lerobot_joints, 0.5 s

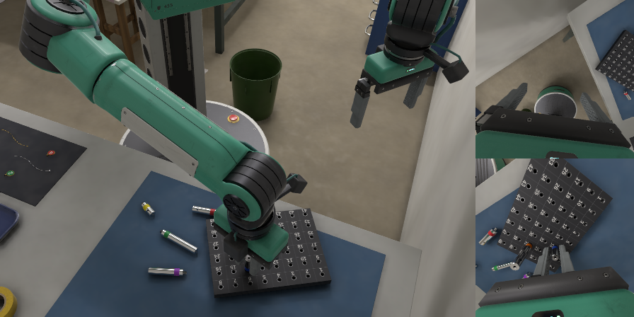R joints 97 17 -117 51 -69 75 96, 781 -183 43, 0 0 -100, 91 40 0, 20. L joints 96 27 -87 79 94 -97 52, 680 137 179, 0 0 -100, 0 -100 0, 110. Torso joints 552. Camera 1106 -371 729, -59 30 -75, 44 90 1
{"right_j1.pos": 96.6, "right_j2.pos": 16.7, "right_j3.pos": -117.1, "right_j4.pos": 51.2, "right_j5.pos": -68.6, "right_j6.pos": 74.7, "right_j7.pos": 96.2, "right_grip.pos": 18, "left_j1.pos": 95.7, "left_j2.pos": 27.1, "left_j3.pos": -86.8, "left_j4.pos": 79.0, "left_j5.pos": 93.8, "left_j6.pos": -96.6, "left_j7.pos": 52.3, "left_grip.pos": 100, "t1.pos": 552.4}

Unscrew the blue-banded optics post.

{"right_j1.pos": 97.7, "right_j2.pos": 16.4, "right_j3.pos": -119.7, "right_j4.pos": 51.6, "right_j5.pos": -66.3, "right_j6.pos": 73.3, "right_j7.pos": 138.7, "right_grip.pos": 0, "left_j1.pos": 95.7, "left_j2.pos": 27.1, "left_j3.pos": -86.8, "left_j4.pos": 79.0, "left_j5.pos": 93.8, "left_j6.pos": -96.6, "left_j7.pos": 52.3, "left_grip.pos": 100, "t1.pos": 552.4}
